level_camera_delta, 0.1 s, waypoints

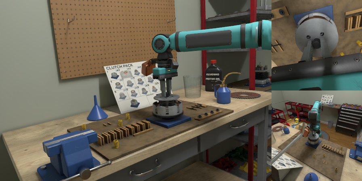R 123 218 1015, 0 100 0, -81 0 -59, 21. Camera 361, -1 19 98, 100 8 0

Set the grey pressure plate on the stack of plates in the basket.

R501500499500500500479
